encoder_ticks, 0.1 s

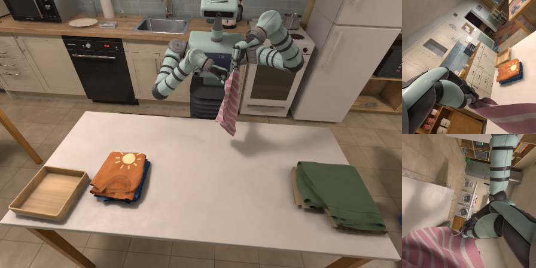R joints 70 25 -24 123 91 -89 -22, 447 65 1090, 69 44 -57, -48 87 9, 0, tips 11 37 105, 18 40 105, 3 41 106. L joints 102 53 -34 89 109 -91 35, 576 77 1251, 35 -19 -92, -59 72 -37, 0, tips 11 -38 103, 18 -38 104, 3 -37 105. Torso joints 186. Base. Camera 1323 -4 1610, -72 -4 -70, -8 100 2
2846,2335,1770,3447,3078,1035,1794,0,11,37,105,18,40,105,3,41,106,3209,2652,1666,3062,3283,1016,2450,0,11,-38,103,18,-38,104,3,-37,105,186,0,0,2048

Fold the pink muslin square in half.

2899,2334,1738,3447,3078,1008,1906,0,18,74,84,14,17,91,5,27,98,3222,2669,1633,3073,3265,995,2538,0,18,-69,84,15,-17,91,5,-27,98,186,0,0,2048
